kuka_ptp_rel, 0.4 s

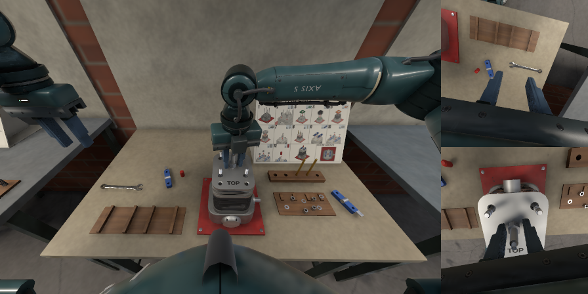R joints 108 22 -97 106 -75 85 -107, 394 -35 225, 1 0 -100, 16 -99 1, 29. L joints 107 70 -80 111 106 -112 43, 377 332 315, -1 -1 -100, 3 100 -1, 40. Torso joints 352. Base. Head 0 41. Camera 114 0 527, 75 0 -66, 0 -100 0

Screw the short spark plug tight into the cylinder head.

R: PTP_REL {A1 -0.65, A2 0.18, A3 0.44, A4 -0.03, A5 -0.34, A6 0.18, A7 -1.64}
R: GRIP(1.9)
L: PTP_REL {A1 -0.08, A2 0.01, A3 -0.05, A4 0.03, A5 -0.07, A6 0.09, A7 -0.02}
